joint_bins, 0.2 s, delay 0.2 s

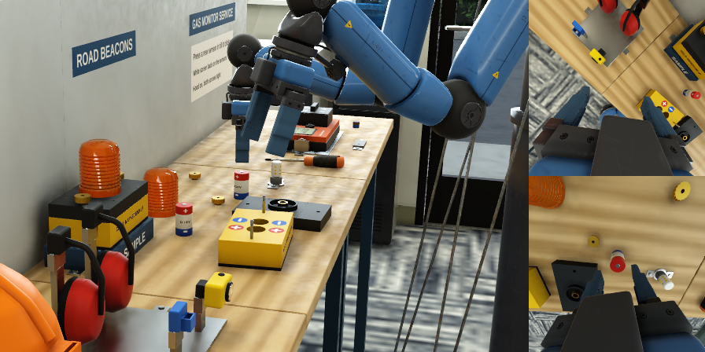R joints 20 2 106 0 -108 0, 422 -339 952, 0 0 -100, -34 -94 0, 51. L joints 0 23 108 0 -113 1, 590 213 1122, 31 0 -95, 0 -100 0, 94. Torso joints 807. Base. Camera 1061 1412 1426, -35 -90 -27, -93 36 3

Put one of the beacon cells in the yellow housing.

128 127 118 128 139 128 139 128 128 128 128 128 128 255 128 128 128 128
